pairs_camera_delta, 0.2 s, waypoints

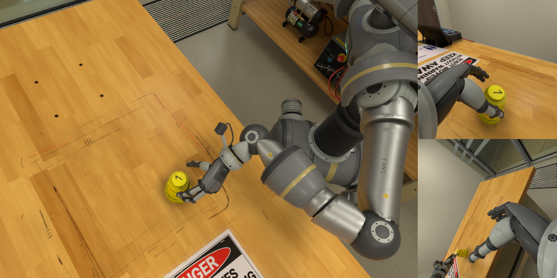R 90 -486 901, -25 87 -43, -93 -9 36, 81, tips 13 -10 103, 18 89 104, 3 90 105, -11 90 102, -24 88 86. L -57 103 755, -80 14 59, 20 -86 47, 72, tips 13 3 105, 20 -81 105, 6 -81 105, -8 -34 55, -18 -33 49. Camera 1660, 14 -46 -88

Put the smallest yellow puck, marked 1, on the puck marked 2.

R: position x=+0 y=+0 z=+0 | L: position x=+60 y=-13 z=-47 grip=-1 thumb thumb_x=+0 thumb_y=-1 thumb_z=+0 index index_x=+0 index_y=+1 index_z=+0 middle middle_x=+0 middle_y=+1 middle_z=+0 ring ring_x=+0 ring_y=+0 ring_z=+0 little little_x=+0 little_y=+0 little_z=+0
